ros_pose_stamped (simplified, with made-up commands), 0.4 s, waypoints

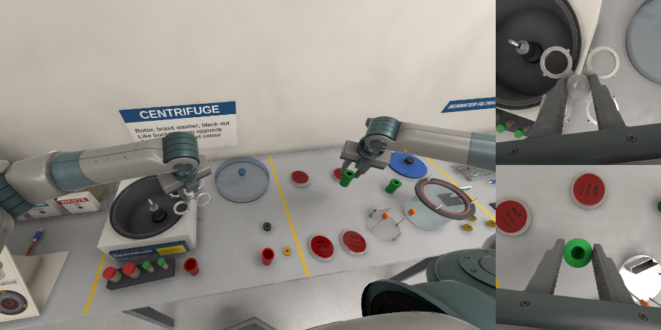R 491 -547 184, 26 -23 -94, -66 -75 0, 41. L 563 34 216, 34 10 -94, 29 -96 0, 33. Base. Head -18 46. Camera 132 -29 747, 66 -21 -72, -31 -95 0
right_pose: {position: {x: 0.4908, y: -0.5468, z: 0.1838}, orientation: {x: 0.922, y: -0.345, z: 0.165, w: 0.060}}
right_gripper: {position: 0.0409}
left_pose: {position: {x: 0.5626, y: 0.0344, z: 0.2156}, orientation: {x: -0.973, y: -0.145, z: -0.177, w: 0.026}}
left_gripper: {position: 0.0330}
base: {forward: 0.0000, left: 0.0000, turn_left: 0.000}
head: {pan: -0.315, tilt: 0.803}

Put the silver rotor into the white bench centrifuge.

right_pose: {position: {x: 0.4906, y: -0.5468, z: 0.1838}, orientation: {x: 0.922, y: -0.345, z: 0.165, w: 0.061}}
right_gripper: {position: 0.0309}
left_pose: {position: {x: 0.6187, y: 0.1722, z: 0.2112}, orientation: {x: -0.919, y: -0.353, z: -0.165, w: 0.065}}
left_gripper: {position: 0.0000}
